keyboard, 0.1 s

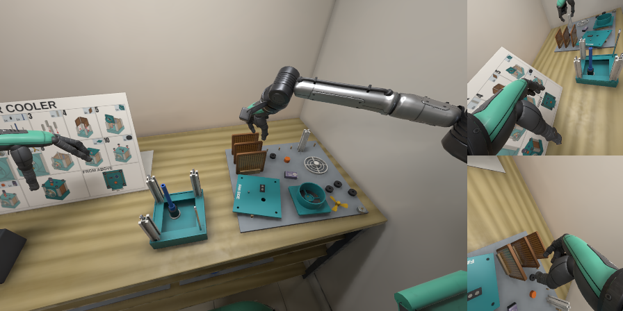R 87 375 486, 23 97 7, -57 8 82, 22, tips 15 21 125, 15 72 125, 6 44 74, -10 40 66, -21 39 59. L -424 357 302, 14 98 -10, -59 0 -80, 96, tips 15 12 123, 21 -106 124, 4 -106 125, -13 -107 122, -28 -104 102. Base. Head -14 41. Camera 549, 1 70 71, 100 -1 0

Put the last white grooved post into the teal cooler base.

R> d21 f2 w10 i1 e4 l1
